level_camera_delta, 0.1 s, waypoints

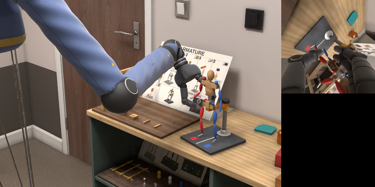R 248 687 1690, 48 77 -42, 83 -55 -6, 33, tips 0 -28 177, 15 27 178, -15 27 178. Base. Camera 825, 0 35 94, 100 1 0

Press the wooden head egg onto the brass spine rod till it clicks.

R460470540498500500507t500497500i500504500m500504500 B500500500
